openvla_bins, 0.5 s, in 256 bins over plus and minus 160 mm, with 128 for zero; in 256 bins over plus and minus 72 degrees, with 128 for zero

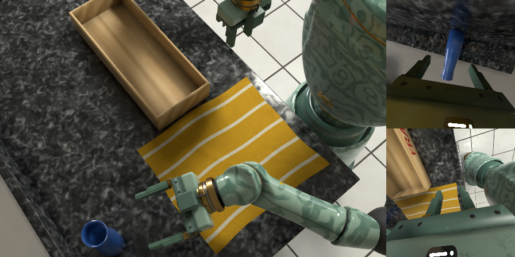R 105 -212 872, 0 40 92, 80 -55 24, 40. L -89 184 767, -92 38 12, 31 88 -37, 92. Base. Camera 873, 0 -39 -92

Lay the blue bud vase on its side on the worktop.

128 128 128 128 128 128 93 93 148 132 128 127 128 208 128 128 128
